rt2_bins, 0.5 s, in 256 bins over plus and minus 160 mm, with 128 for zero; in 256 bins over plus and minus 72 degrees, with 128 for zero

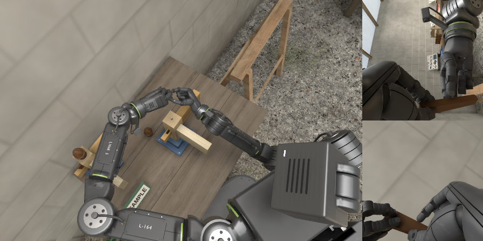R 549 77 308, 54 82 17, 83 -55 5, 8, tips 13 25 105, 13 52 105, 6 38 53, -8 36 48, -19 35 43. L 551 99 345, 55 -61 -56, 51 78 -36, 4, tips 12 -28 104, 20 -43 106, 6 -45 104, -8 -34 48, -18 -33 44. Base. Camera 142 232 1147, 33 -15 -93, -53 -85 -6

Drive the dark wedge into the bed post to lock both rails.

0 128 128 128 128 128 128 182 128 121 128 128 137 128 127 128 133 128 127 131 129 127 132 128 128 128 128 128 128 255 128 128 128 128 128 128 127 129 128 127 127 127 128 127 128 128 128 128
